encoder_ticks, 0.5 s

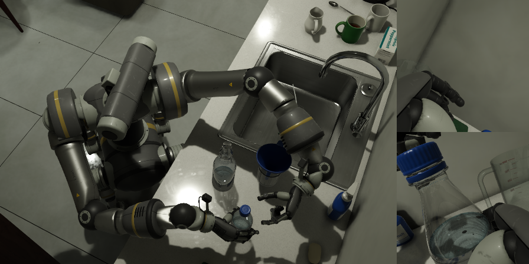R joints 106 1 -61 80 -122 45 -103, 723 265 1012, -23 85 -47, 97 26 0, 70, tips 13 -5 105, 17 87 105, 4 70 106, -11 74 102, -23 76 91. L joints -4 139 5 67 45 75 154, 746 295 1140, -25 -93 -28, -97 26 0, 37, tips 13 -5 104, 13 -74 106, 5 -37 62, -9 -34 56, -18 -33 50. Torso joints 107. Camera 1069 -4 2229, -49 16 -86, 32 95 0
3258,2058,1356,2959,665,2561,881,70,13,-5,105,17,87,105,4,70,106,-11,74,102,-23,76,91,2008,3632,2110,2814,2557,2899,3803,37,13,-5,104,13,-74,106,5,-37,62,-9,-34,56,-18,-33,50,107

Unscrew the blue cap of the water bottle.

3256,2058,1355,2959,664,2560,881,31,17,57,90,16,51,107,4,51,100,-11,71,102,-23,76,92,2007,3632,2110,2814,2557,2899,3803,38,13,-5,104,13,-74,106,5,-37,62,-9,-34,56,-18,-33,50,107
